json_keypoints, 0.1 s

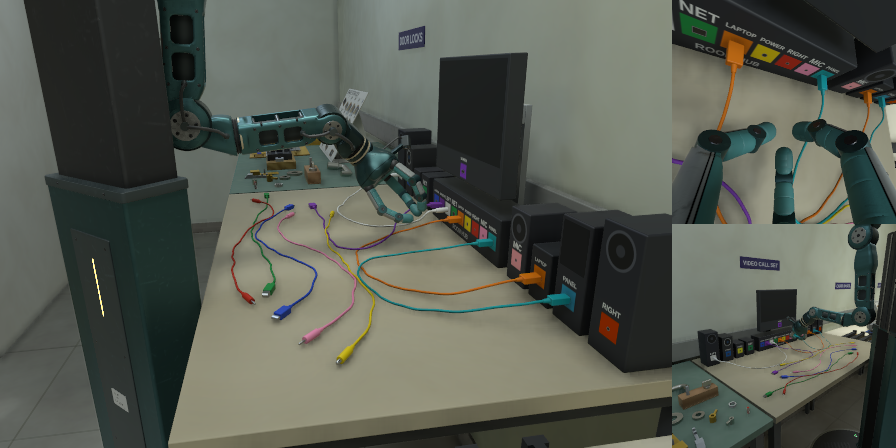R 335 -291 931, 10 -72 -68, -91 -34 23, 20, tips 0 -18 152, 16 9 152, -16 9 152. Base. Camera -515 -742 1210, 76 58 -30, 60 -80 -3
{"arm": {"points": [323.2, -203.8, 1013.1, 353.0, -283.8, 926.4, 316.2, -297.3, 935.6], "thumb": [0.0, -18.0, 152.4], "index": [16.1, 9.3, 152.2], "middle": [-16.1, 9.3, 151.9]}, "base": [0.0, 0.0, 0.000]}

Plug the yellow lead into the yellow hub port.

{"arm": {"points": [317.7, -209.5, 1014.6, 345.4, -287.4, 925.4, 307.6, -299.7, 933.6], "thumb": [0.0, -18.2, 152.4], "index": [16.2, 9.2, 151.8], "middle": [-16.3, 9.7, 152.1]}}
